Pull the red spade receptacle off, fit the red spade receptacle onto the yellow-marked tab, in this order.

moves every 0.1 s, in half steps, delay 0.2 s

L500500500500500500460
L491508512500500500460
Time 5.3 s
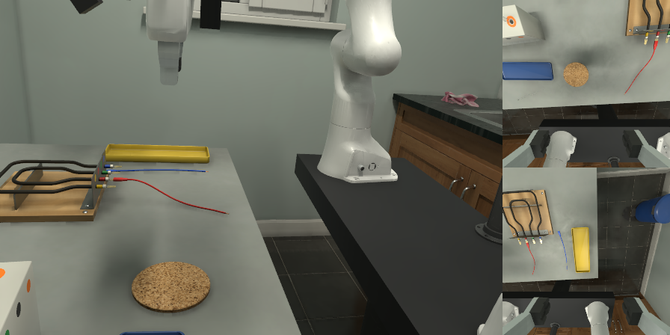C520 R431493489500600500488500599080e546434521 L477513374500600500488500599080e590429351

R500500500 L478518532500500500460
L465532554500498500500
L455542568500498500465
L450548575
L451550577501498502500
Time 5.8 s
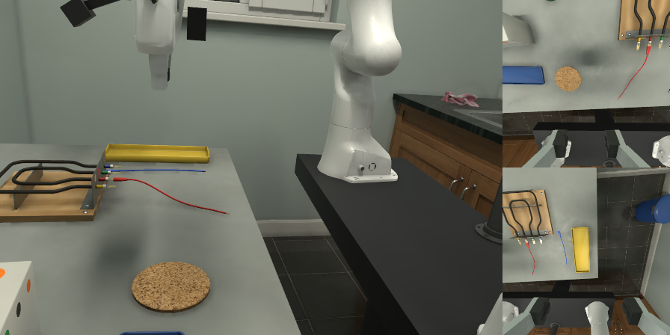C520 R431493489500600500488500599080e546434521 L471518383500600500487500599034e584430353

L453552576
L452554574501498502500
L451558572
L454560570
L456566569501498502500
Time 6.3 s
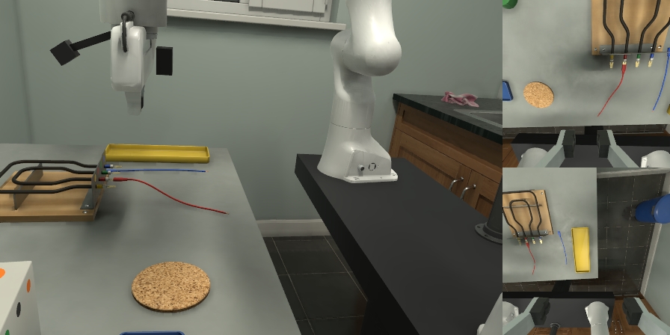C520 R431493489500600500488500599080e546434521 L458533404501600500485500599024e562437359

L457570564
L465574554
L474574542501498502500
L482564528
L489550513
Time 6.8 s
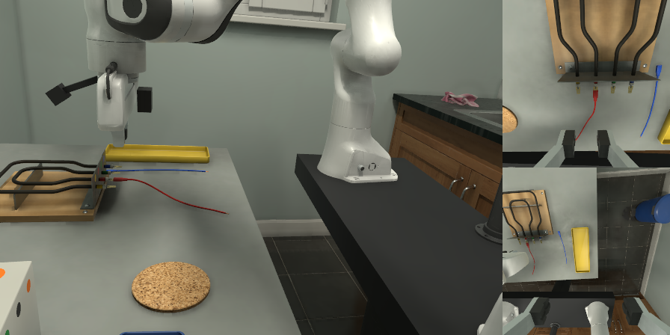C520 R431493489500600500488500599080e546434521 L446554422501600500483500599024e540453369

L495530503
hold
hold
L500498500
L500500500
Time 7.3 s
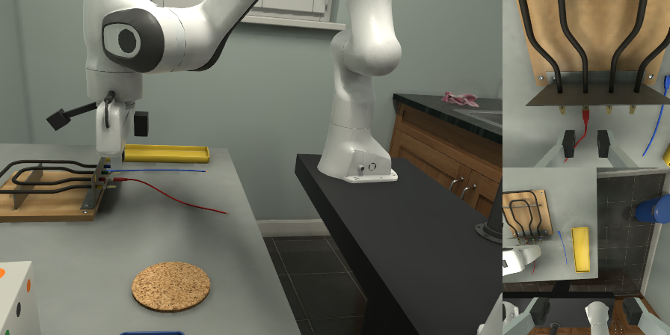C520 R431493489500600500488500599080e546434521 L445561424500600500483500599024e537457370

L500504500
L500518500
L500534500500498500500
L502540499
L500534500
L500524500
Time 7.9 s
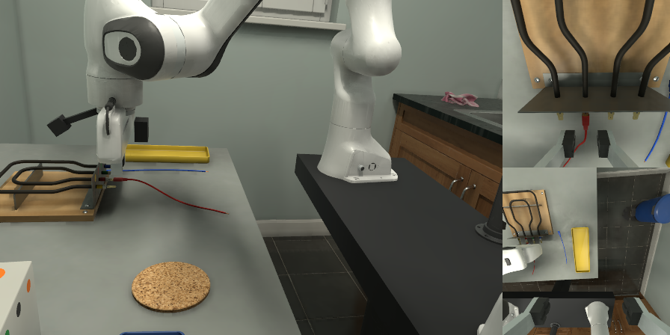C520 R431493489500600500488500599080e546434521 L445565424500600500482500598024e536458371

L500514500
hold
L501504502
hold
L500500500
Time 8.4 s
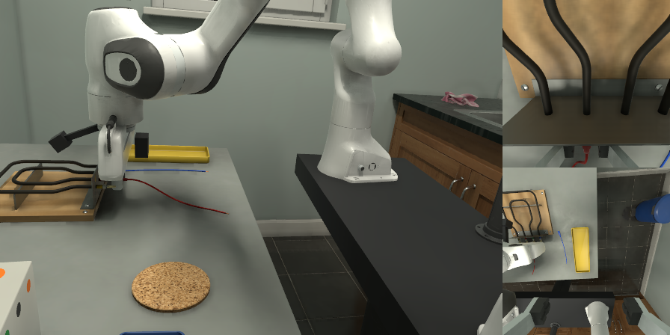C520 R431493489500600500488500599080e546434521 L445571424500600500482500598024e534461372

L500498500500500500476
hold
L500500500
hold
hold
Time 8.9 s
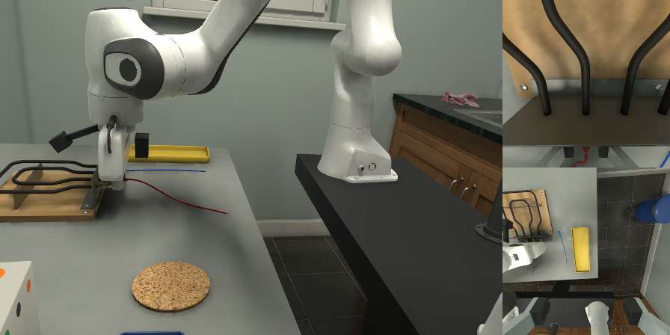C520 R431493489500600500488500599080e546434521 L445571424500600500482500598024e534461372

hold
L503500501
L508500502
L517500504
L526500505
L532500506
hold
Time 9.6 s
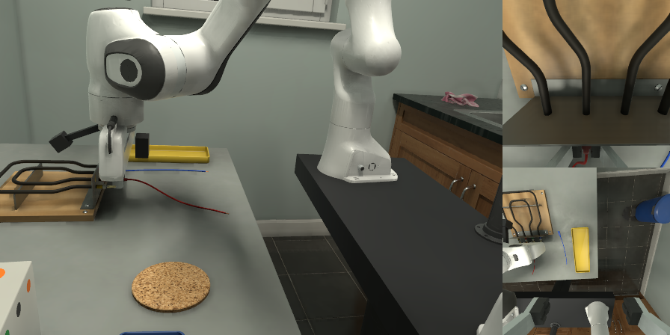C520 R430493489500600500488500599080e546434521 L445571424499600501482499598009e534460372

hold
L498502497499500498500
hold
hold
L503500493
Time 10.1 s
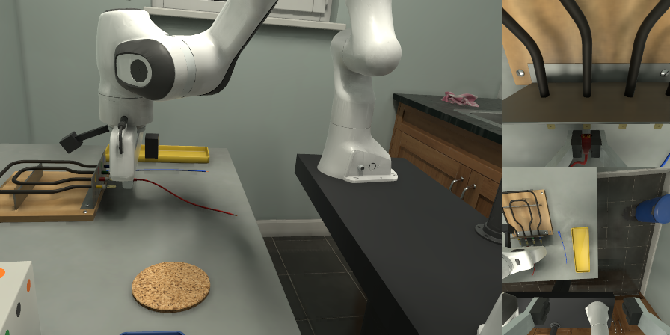C520 R431493489500600500488500599080e546434521 L449571424500600500482500598009e536459372

L508500483501500497500
L509500473
L508500467501500497500
L501498471
L493498481
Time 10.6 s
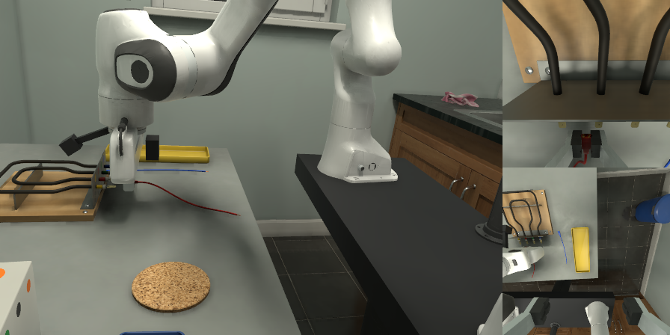C520 R431493489500600500488500599080e546434521 L451571421501600500482500598009e536457370

L493502493
hold
L499500498
hold
hold
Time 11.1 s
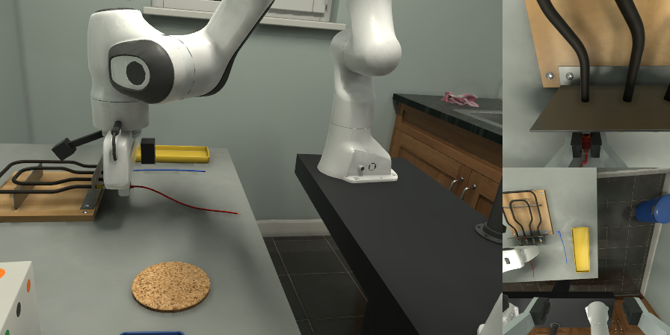C520 R431493489500600500488500599080e546434521 L450571417502600500482500598009e536456368

hold
L494500499
L492500498
L489502497
L489500497
L487500498
